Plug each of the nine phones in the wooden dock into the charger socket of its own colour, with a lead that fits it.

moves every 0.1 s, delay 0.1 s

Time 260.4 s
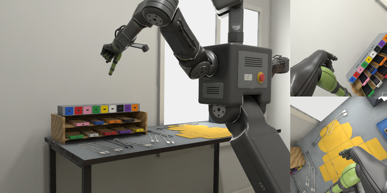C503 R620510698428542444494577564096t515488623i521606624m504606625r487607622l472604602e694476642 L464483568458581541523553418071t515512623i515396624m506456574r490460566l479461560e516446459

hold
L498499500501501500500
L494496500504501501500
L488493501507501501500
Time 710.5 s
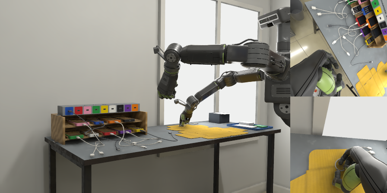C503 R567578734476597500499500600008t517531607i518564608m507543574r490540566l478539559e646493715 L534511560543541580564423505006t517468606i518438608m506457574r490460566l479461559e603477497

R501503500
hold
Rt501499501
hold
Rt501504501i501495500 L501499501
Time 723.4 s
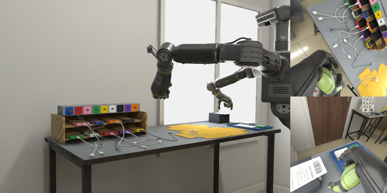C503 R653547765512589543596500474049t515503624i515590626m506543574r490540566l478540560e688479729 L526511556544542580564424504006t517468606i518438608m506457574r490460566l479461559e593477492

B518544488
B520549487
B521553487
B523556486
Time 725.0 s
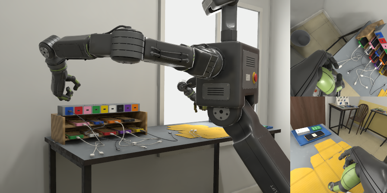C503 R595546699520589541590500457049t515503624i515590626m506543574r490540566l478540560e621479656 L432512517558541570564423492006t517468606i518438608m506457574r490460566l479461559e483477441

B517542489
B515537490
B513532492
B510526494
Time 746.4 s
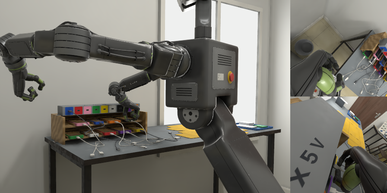C503 R486557641502600503587497550002t518535607i519557608m507545563r490543556l478542551e534484619 L407512510561541567563423489006t517468606i518438608m506457574r490460566l479461559e458477433

R501498504499497502500t504521488
R500499504499501502500
R500499504
R500499505
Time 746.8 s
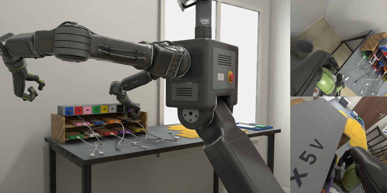C503 R486557641500600501586499552002t517535607i519557608m507545563r490543556l478542551e535483620 L407511510561541568563423489006t517468606i518438608m506457574r490460566l479461559e458477433

hold
hold
hold
hold
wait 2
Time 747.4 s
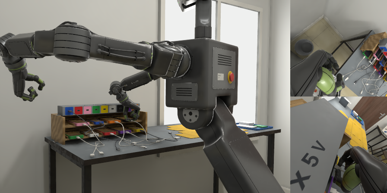C503 R486557641500600501586499552002t517535607i519557608m507545563r490543556l478542551e535483620 L407512510561541567563423489006t517468606i518438608m506457574r490460566l479461559e458477433

hold
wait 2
R502499501501498499500t504519489i504482487
R503499500501497499500
R503499499501498499500t503514492i503486491
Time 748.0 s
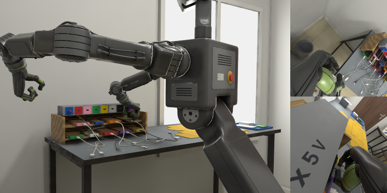C503 R486557641501600502584498554002t518535607i519557608m507545563r490543556l478542551e535483620 L407512510561541567563423489006t517468606i518438608m506457574r490460566l479461559e458477433

Rt501505498i501495498
Rt499499500i500501500
Rt499497500i500504500
Rt499494501i499506500
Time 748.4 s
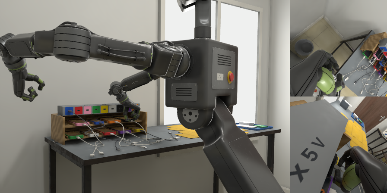C503 R486557641501600503584497554003t518534607i518558608m507545563r490543556l478542551e535482620 L407512510561541567563423489006t517468606i518438608m506457574r490460566l479461559e458477433

Rt499493500i499508499m500499505r500498504l501498503
Rt499497499i499505499m500498507r500499504l501497504
Rt500500499i500502500m500499508r500498507l500499504
R502498500m500500506l500499502
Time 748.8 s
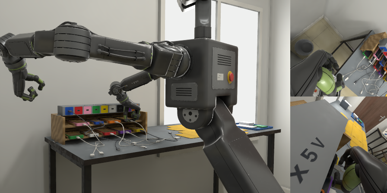C503 R486557641502600503584497554012t517528607i517565607m507543568r490541559l478540554e535482620 L407512510561541567563423489006t517468606i518438608m506457574r490460566l479461559e458477433

R503494498500499500500m500500504r500500504l500500502
R505491495m500500503r500500502
R509491490r500500502l500500502
R512493486499499500500
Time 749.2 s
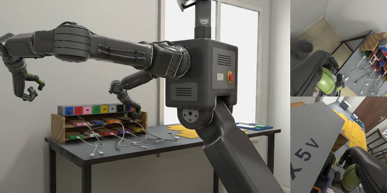C503 R488554640502600503583497555011t517529607i518565608m507543574r490541564l478540556e537481621 L407512510561541567563423489006t517468606i518438608m506457574r490460566l479461559e458477433

R509495490l500500502
R503498496500500500500r500500501
R501499500l501500501
hold
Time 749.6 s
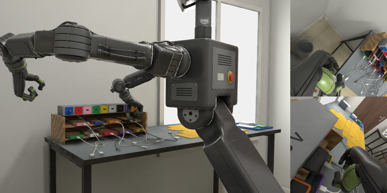C503 R490553636502600502583497556011t517529607i518565608m507543574r490541566l478540559e539478623 L407511510561541567563423489006t517468606i518438608m506457574r490460566l479461559e458477433

R501500501501500501500l501499501
R501501501505499504500
R500503501509499508500
R500504501511499509500
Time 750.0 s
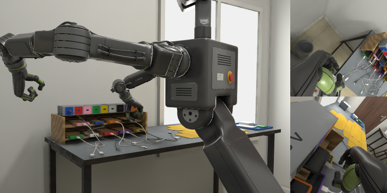C503 R490554637498600508583498556011t517529607i518565608m507543574r490540566l479539560e539478623 L407512510561541567563423489006t517468606i518438608m506457574r490460566l479461559e458477433

R499504501512498509500
R499504501512498510500
R499504501512499510500
R500505501511499509500
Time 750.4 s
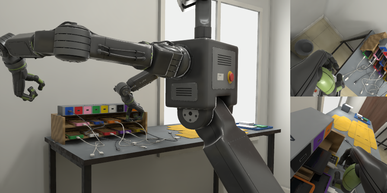C503 R488556638483595525582499558011t517529607i518565608m507543574r490540566l479539560e541476625 L407512510561541567563423489006t517468606i518438608m506457574r490460566l479461559e458477433

R500505501510499508500
R500502501507499506500
hold
hold
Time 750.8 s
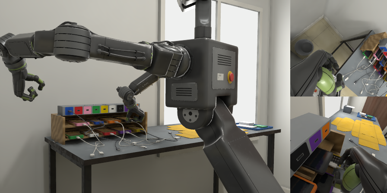C503 R487557639473589537581500559011t517529607i518565608m507543574r490540566l479539560e541477624 L407512510561541567563423489006t517468606i518438608m506457574r490460566l479461559e458477433

Rt500505500i500495500
hold
Ri500495500
Ri501495500
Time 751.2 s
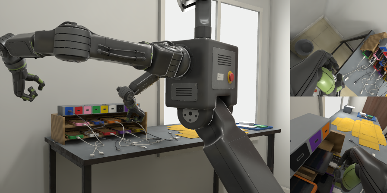C503 R487557639473589537581500559005t517533607i518561608m507543574r490540566l479539560e541477624 L407512510561541567563423489006t517468606i518438608m506457574r490460566l479461559e458477433

Rt500501500i501495500
Rt500502500i501494500
Rt500503500i500500499
hold
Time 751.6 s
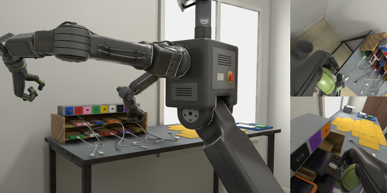C503 R487557639473589537581500559000t517535607i519556608m507543574r490540566l479539560e541477624 L407512510561541567563423489006t517468606i518438608m506457574r490460566l479461559e458477433

Rt500503499
Rt500503499
Rt500503500
Rt500504500
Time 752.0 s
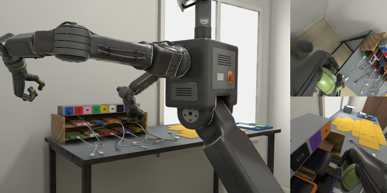C503 R487557639473589537581500559000t517538606i519558608m507544574r490540566l479539560e541477624 L407512510561541567563423489006t517468606i518438608m506457574r490460566l479461559e458477433

hold
Rt501504500
Rt501504500
Rt501504499
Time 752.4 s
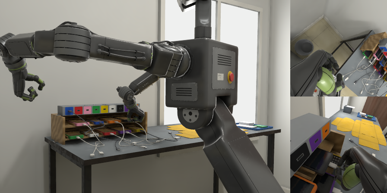C503 R487557639473589537581500559000t517542607i519558608m507544574r490540566l479539560e541477624 L407512510561541567563423489006t517468606i518438608m506457574r490460566l479461559e458477433

Rt500504499
Rt500502499
Rt501503498i501497499m500500499r500500499l500500499
Rt501505497i501495498m500500497r500500497l500500497
Rl501500497
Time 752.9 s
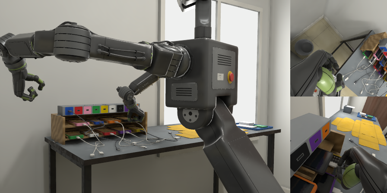C503 R487557639473589537581500559000t517543607i519558608m507544574r490540566l479539559e541477624 L407512510561541567563423489006t517468606i518438608m506457574r490460566l479461559e458477433

R500499503m500500497r500500497
R498498505i500496498m500500497r500500497l501501497
R495497506t501505497i500495498m500500497
R493498508t502506496i501494498m500500497r500500497l500500498
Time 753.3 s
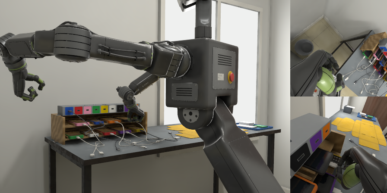C503 R487557639473589536581500559000t517544606i519557607m507544569r490540562l479539555e541477624 L407511510561541567564423489006t517468606i518438608m506457574r490460566l479461559e458477433

R492498510t502507495i501493497m500500497r500500497l500500498e498506499
R491497512t502508495i501492497m500500497l500500498e498509500
R491498512501500501500t502509494i502491496m500500497r500501497l500501498
R491498512t502510494i502490496m500500497
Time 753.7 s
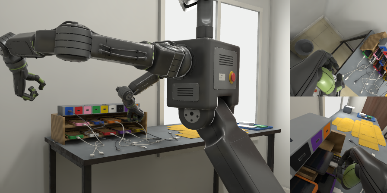C503 R487557639474590536581500559000t517545606i519557607m507544566r490540559l479540553e541479624 L408511509561541568564424489006t517468606i518438608m506457574r490460566l479461559e458477433

Ri502489495m500501498l500501499
Rr499501499l500501499
R492497512m500501499
R496497509t503509494r500501499
R500498505r500502499l500501500
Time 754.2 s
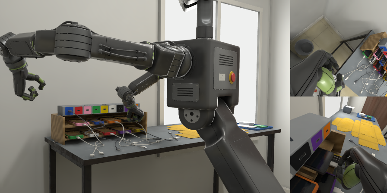C503 R486557639474589536581500558000t516545605i518559607m507545563r490542557l478541551e540479624 L408511509561541568564424489006t517468606i518438608m506457574r490460566l479461559e458477433

R502499502
R504499500
R504498499t502505496i501493496m500499503r500499502l500499501
Rt501495499i500500499m500499506r500499504l501499503
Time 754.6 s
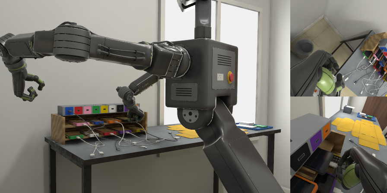C503 R487557639473589537581500559000t516544606i518557607m507545563r490543556l478542551e542478625 L407512511561541567563423489006t517468606i518438608m506457574r490460566l479461559e458477433

Rt501488502i499505500m500498508r500496507l501497506
Rt501487502i499507501r500498507l501498507
Rt500491501m500500502r500499505
Ri500502500m500500502r500501503l500500502
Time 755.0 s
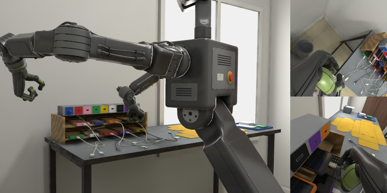C503 R488557639473589537581500559006t517532607i518562608m507543571r490540564l479539558e542478625 L407511510561541567563423489006t517468606i518438608m506457574r490460566l479461559e458477433

Rm499501504r500500502l500500501
R501498500
R503495498
R505492496
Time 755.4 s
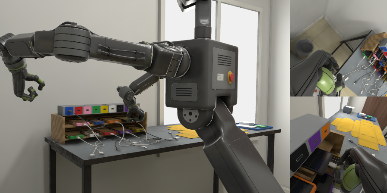C503 R488557639473589537581500559009t517530607i518564608m506543574r490540566l479539559e542478625 L407512510561541567563423489006t517468606i518438608m506457574r490460566l479461559e458477433

R506490493
R507490491
R506494494
hold
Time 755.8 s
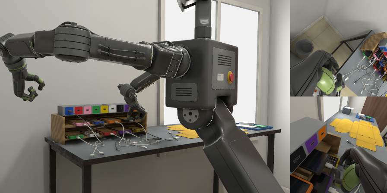C503 R490553636473589537581500559009t517530607i518564608m506544574r490540566l479539559e543476626 L407512510561541567563423489006t517468606i518438608m506457574r490460566l479461559e458477433

hold
R501499501
R502499499
R508498491
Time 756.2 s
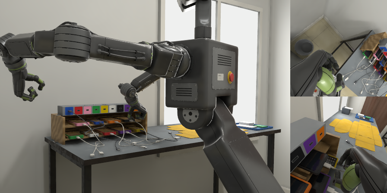C503 R490553635473589537581500559009t517530607i518564608m506544574r490540566l479539559e543475626 L407512510561541567563423489006t517468606i518438608m506457574r490460566l479461559e458477433

R515496484
R521493483499498502500
R524489489496495504500
R529481508492488507500
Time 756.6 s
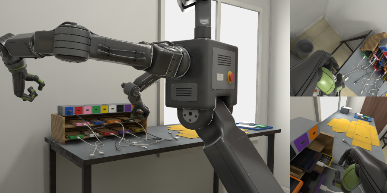C503 R495552630472589536580501560009t517530607i518564608m506544574r490540566l479539559e546473628 L407512510561541567563423489006t517468606i518438608m506457574r490460566l479461559e458477433

R532474527487482511500
R535472534485480513500
R535471534485479513500
R534471534484479512500
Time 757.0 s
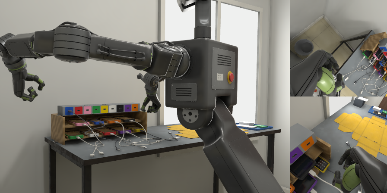C503 R508542637452587512562524575009t517530607i518564608m506544574r490540566l479539559e578466640 L407511510561541567563423489006t517468606i518438608m506457574r490460566l479461559e458477433

R533471535484479512500
R533472536485479513500
R533473536485479513500
R532475535485479512500
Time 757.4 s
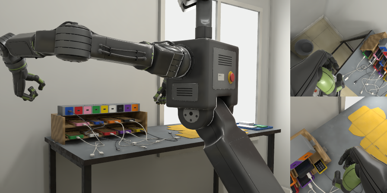C503 R521529651439575474529552580009t517530607i518564608m506544574r490540566l479539559e620473637 L407511510561541567563423489006t517468606i518438608m506457574r490460566l479461559e458477433

R531475533485479512500
R527478528487481511500
R521481523490484509500
R516484518492487508500e491494504
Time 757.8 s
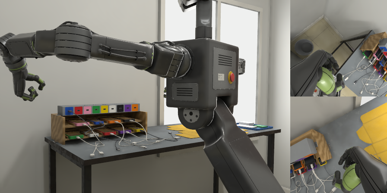C503 R535516666440551438492572568009t517530607i518564608m506544574r490540566l479539559e629478634 L408511510561541567563423489006t517468606i518438608m506457574r490460566l479461559e458477433

R514487513493490506500e489492505
R509491508496494504500
R504496502
hold
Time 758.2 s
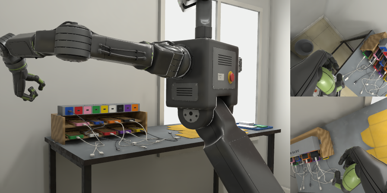C503 R540511671445541427478577560009t517530607i518564608m506544574r490540566l479539559e626476635 L407512510561541567563423490006t517468606i518438608m506457574r490460566l479461559e458477433

hold
hold
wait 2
R500500498
hold
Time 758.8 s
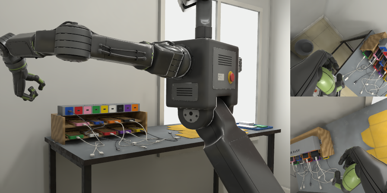C503 R540511671445541427478577560009t517530607i518564608m506544574r490540566l479539559e626476635 L407511510561541567563423489006t517468606i518438608m506457574r490460566l479461559e458477433

R500499499
hold
hold
B500500498
B500500492
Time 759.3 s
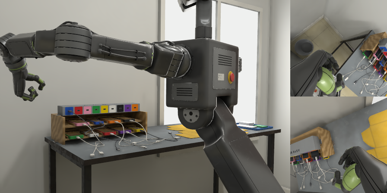C503 R540511670445541427478577560009t517530607i518564608m506544574r490540566l479539559e626476635 L407511510561541567563423489006t517468606i518438608m506457574r490460566l479461559e458477433

B500500481
B501500470
B501501460
B501501451
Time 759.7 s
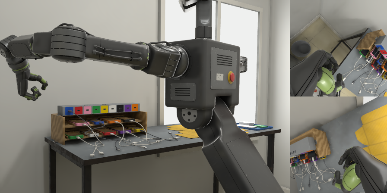C503 R553511672439541432483577562009t517530607i518564608m506544574r490540566l479539559e636476629 L407511524567541562562423484006t517468606i518438608m506457574r490460566l479461559e451477443

B501501442
B502501435
B502501430
B502500426
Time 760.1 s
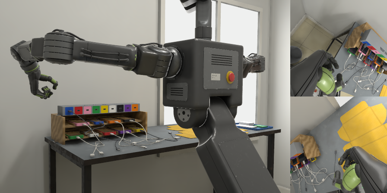C503 R583511671427541445496577564009t517530607i518564608m506544574r490540566l479539559e656476613 L411511555578541548558423472006t517468606i518438608m506457574r490460566l479461559e438477466

B502500424
B502501423
B501501424
B501501427
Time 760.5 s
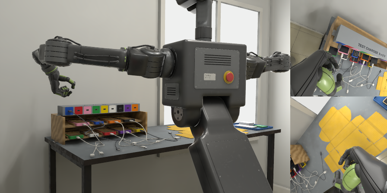C503 R614511665417541462509577564009t517530607i518564608m506544574r490540566l479539559e672476596 L422511586586541530551423461006t517468606i518438608m506457574r490460566l479461559e431477490

B501501431
B502501436
B502500443
B501500452
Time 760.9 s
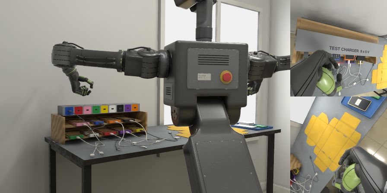C503 R646511650411541482523577560009t517530607i518564608m506544574r490540566l479539559e688476566 L441511617590541510541423450006t517468606i518438608m506457574r490460566l479461559e428477525

B501501462
B501501472
B500500482
hold
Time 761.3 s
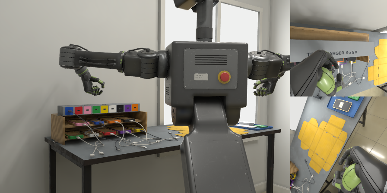C503 R658511642409541490529577558009t517530607i518564608m506544574r490540566l479539559e692476554 L451511628591541502536423447006t517468606i518438608m506457574r490460566l479461559e429477538

hold
hold
hold
hold
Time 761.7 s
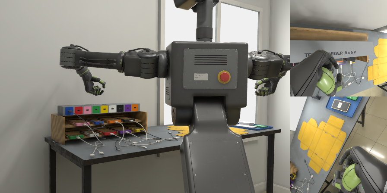C503 R658511641410541490529577558009t517530607i518564608m506544574r490540566l479539559e692476554 L451511628591541502536423447006t517468606i518438608m506457574r490460566l479461559e429477538

hold
hold
L503501496500495502500t499512501i498488499
L506504494499489503500t497519507i497478509
L509507492499485504500t498522514i497477517
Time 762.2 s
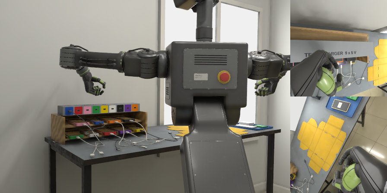C503 R658511641410541490529577558009t517530607i518564608m506544574r490540566l479539559e692476554 L451512627590543504538424448010t517470607i517435608m506457574r490460566l479461559e429477536

L511509490498482505500t501518515
L514511488497478507500t500511510i500493507
L517512487497474508500t500505504i501498502
L518513487497471508500
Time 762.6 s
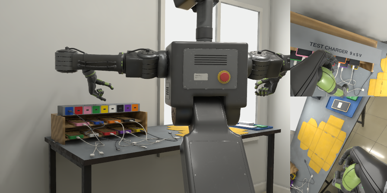C503 R658511641410541490529577558009t517530607i518564608m506544574r490540566l479539559e692476554 L457518624580552531560427467048t516496624i514410625m506456574r490460566l479461559e427483523

L519514487497470508500
L520514487497471509500t499501500
L520514487497471509500
L519514488497470508500
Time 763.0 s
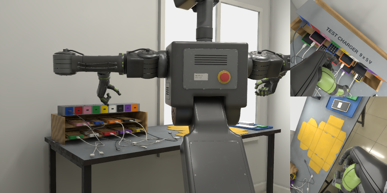C503 R658511641410541490529577558009t517530607i518564608m506544574r490540566l479539559e692476554 L464525619553563557576435501048t515497624i515410626m506456574r490460566l479461559e427483524

L519514489497470508500
L520514489497470508500e508479552
L520515490497471507500
L519514491495471506500
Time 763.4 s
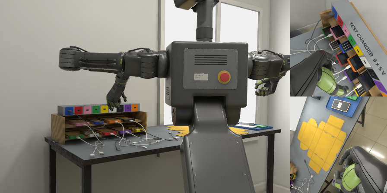C503 R658511641410541490529577558009t517530607i518564608m506544574r490540566l479539559e692476554 L471531615520570569576444535049t515497624i515410626m506456574r490460566l479461559e429477539

L520515490493470504500
L519515490493470502500
L519515491492470501500
L518516491492470501500e528502539
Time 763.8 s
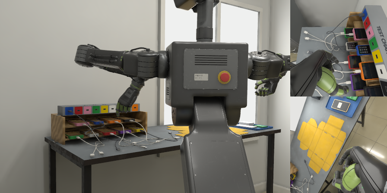C503 R658511642410541490529577558009t517530607i518564608m506544574r490540566l479539559e692476554 L478538611484576563556455569049t515497624i515410626m506456574r490460566l479461559e440473565

L518516491492471501500
L517515492492471500500
L517516492492471500500
L515517493492471500500
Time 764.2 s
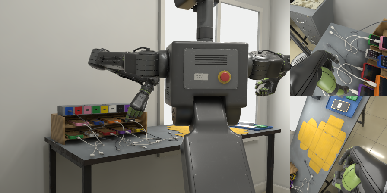C503 R658511641409541490529577558009t517530607i518564608m506544574r490540566l479539559e692476554 L486546607460583539519466592049t515497624i515410626m506456574r490460566l479461559e452476580

L513518494492471500500
L511519495492471498500
L509521496493471496500
L507522496494471495500
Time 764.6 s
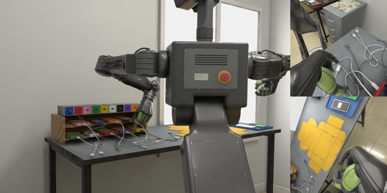C503 R658511641409541490529577558009t517530607i518564608m506544574r490540566l479539559e692476554 L492554603449586506476479595049t515497624i515410626m506456574r490460566l479461559e458483585

L505523497494472495500
L504522497494473494500e495515494
L503520497495475494500
L502516498497480496500
